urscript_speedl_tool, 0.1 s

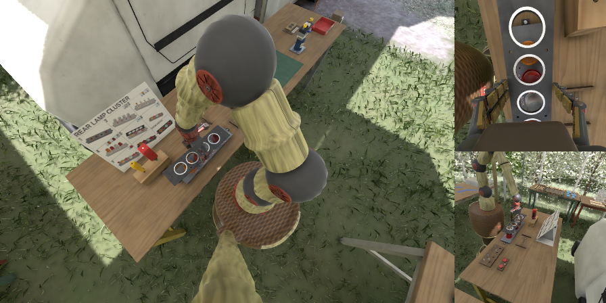R -154 789 331, -1 100 -2, -72 1 69, 99. Base. Camera 897, 0 92 39, 100 0 0

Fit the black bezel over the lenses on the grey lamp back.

speedl(in_tool([-0.107, 0.011, 0.043, 0.01, 0.03, -0.20]), a=5)
rq_move(78)
set_base([0.000, 0.000, 0.00])
